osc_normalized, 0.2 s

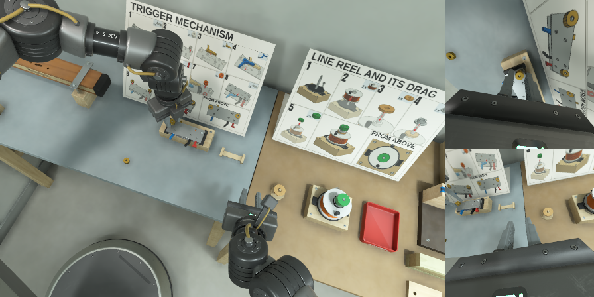R 538 -221 145, 69 32 -65, 42 -91 0, 24. L 603 97 67, 0 0 -100, 96 -28 0, 23. Base. Camera 309 -231 843, 37 18 -91, 61 -79 9

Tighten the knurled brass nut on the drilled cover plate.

[0.000, 0.000, 0.000, 0.000, 0.000, 0.000, 0.57, -0.004, 0.001, -0.003, 0.001, -0.003, 0.623, 0.59, 0.000, 0.000, 0.000]
